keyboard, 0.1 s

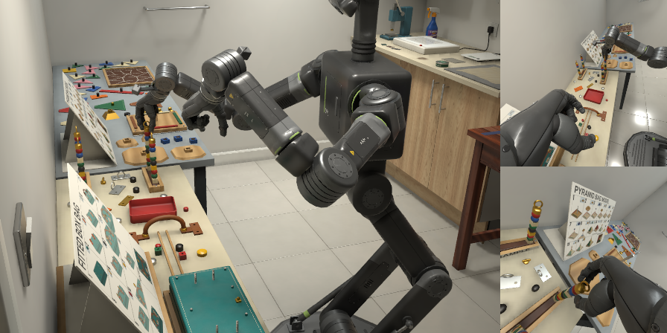R -345 643 1772, 0 100 1, -69 0 72, 26, tips 14 27 124, 24 67 125, 6 68 125, -10 40 61, -22 40 54. L -87 451 1236, 23 92 32, 84 -2 -54, 29, tips 15 -16 124, 15 -78 125, 6 -44 74, -10 -41 66, -22 -39 59. Base. Camera 826, 0 41 91, 100 -1 0

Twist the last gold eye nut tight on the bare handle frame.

R> q11
